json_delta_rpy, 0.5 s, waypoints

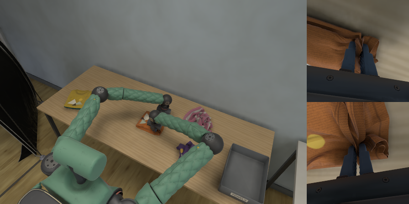R 749 6 22, 14 8 -99, 9 -99 -7, 7. L 881 16 22, -14 9 -99, 8 -99 -10, 11. Base. Camera -142 -496 1332, 62 36 -70, 51 -86 1

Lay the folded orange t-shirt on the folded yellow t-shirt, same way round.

{"right": {"position": {"x": -1.2, "y": 6.6, "z": 30.3}, "rotation": {"roll": -2.0, "pitch": -0.1, "yaw": -0.5}, "grip": 0.04}, "left": {"position": {"x": -0.7, "y": 6.2, "z": 29.1}, "rotation": {"roll": -2.6, "pitch": -0.3, "yaw": 0.0}, "grip": 0.05}}
